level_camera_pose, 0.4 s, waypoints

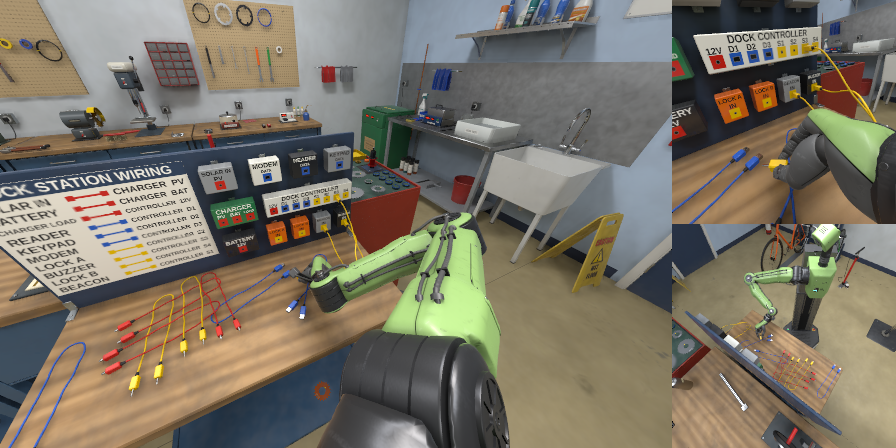R -101 532 468, -59 75 30, 37 -7 92, 1, tips 16 36 124, 16 58 125, 7 46 63, -10 43 56. Base. Head -60 36. Camera 607, 0 58 81, 100 0 0
R475633367441575530537493592001t500500500i500500500m500500500r500500500 B500500500 E500500

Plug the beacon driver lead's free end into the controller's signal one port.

R476645364442579522534499594000t506536481i508463478
